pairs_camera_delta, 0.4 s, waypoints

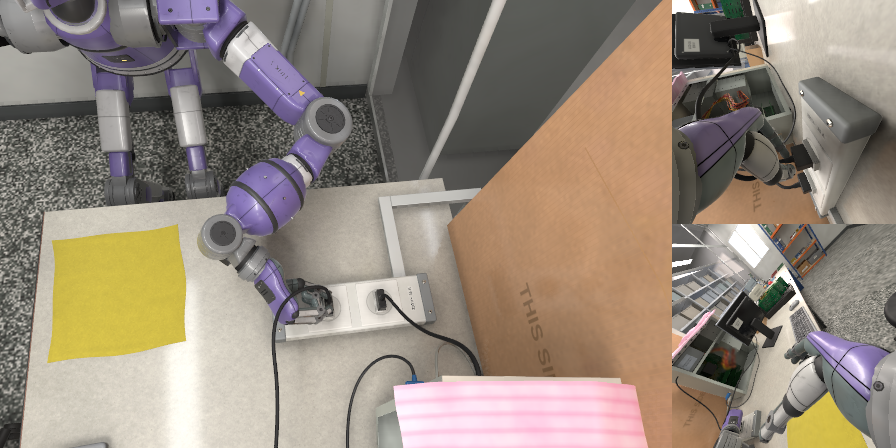R -510 38 694, 95 14 30, -10 98 -16, 96, tips 15 -12 123, 21 106 124, 4 106 125, -13 107 122. L -19 141 903, 86 9 49, -13 -91 40, 4, tips 15 -32 124, 16 -58 125, 6 -44 74, -10 -40 66. Camera 958, 8 -41 -91

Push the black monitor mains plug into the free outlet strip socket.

L: position x=+0 y=+0 z=+0 grip=-4 thumb thumb_x=+1 thumb_y=-11 thumb_z=-3 index index_x=+1 index_y=+10 index_z=-2 middle middle_x=+0 middle_y=+0 middle_z=-2 ring ring_x=+0 ring_y=+0 ring_z=-3
